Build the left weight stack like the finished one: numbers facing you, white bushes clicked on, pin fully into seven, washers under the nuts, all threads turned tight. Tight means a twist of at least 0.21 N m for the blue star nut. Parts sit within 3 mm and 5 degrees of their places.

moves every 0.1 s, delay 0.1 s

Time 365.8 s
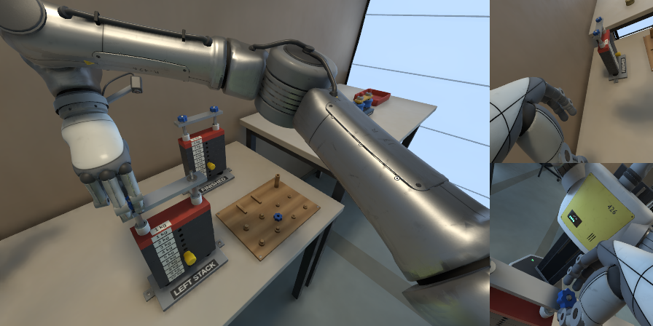C536 R452567314499600499552500415034t514525634i526575635m507576635r489543571e521524332 L377550325500600499476499403062t512488634i526410635m507410635r489457571e353519217 E489536

hold
hold
R501499498
hold
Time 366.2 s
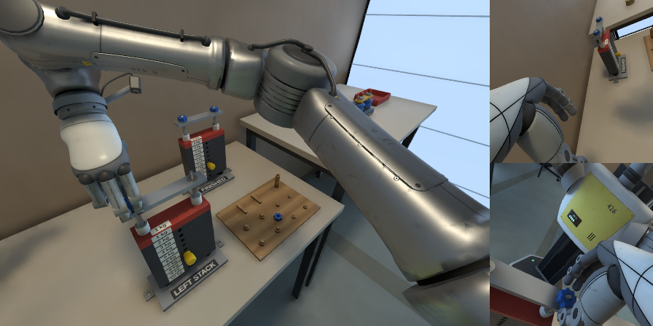C536 R452567313499600500552500414034t514525634i526575635m507576635r489543571e520524332 L377550325501600499476500403062t512488634i526410635m507410635r489457571e353519217 E489536

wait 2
R501499499500501500500t500503500i500496500m500496500
Rt501504500i500495500m500495500
R502499499500502500500i500495500m500495500
Rt500499500i500495500m500495500
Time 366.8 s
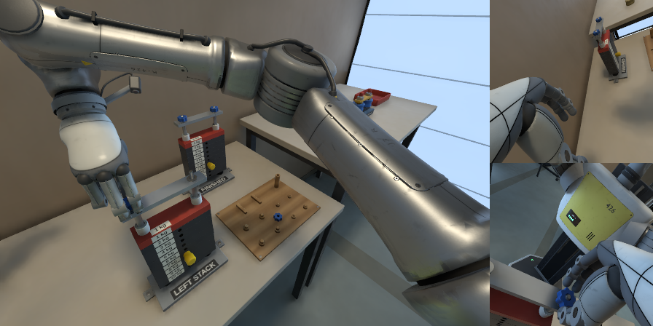C536 R451567313499600500550500414028t515527634i526571635m507571635r489543571e521524332 L377550325501600499476499403062t512488634i526410635m507410635r489457571e353519217 E489536

R502500499500501500500i500495500m500495500
R501500499500502500500i500495500m500495500
R501499499500504500500i500495500m500495500
R501499499500507501500i499500500m500495500
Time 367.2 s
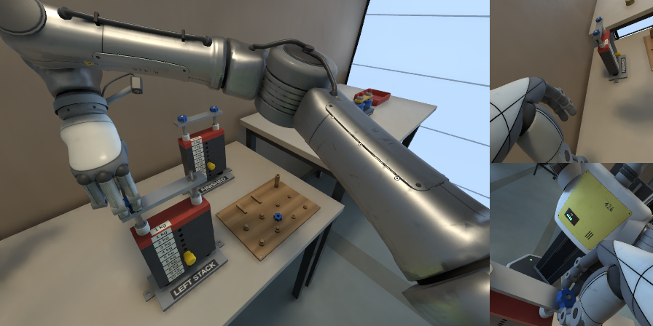C536 R451567313500600500548500412024t515526634i526566636m507566635r489543571e521524332 L377550325501600499476500403062t512488634i526410635m507410635r489457571e353519217 E489536

R501499499500513501500t500501500i499498499m500499499
R501499500500528500500t501509498i499495498m500497498r500500499e522494506
R501500499500542500500t501517496i499491497m500493496r500500497
R502499499500549500500t502520495i498489497m499491496e544486508
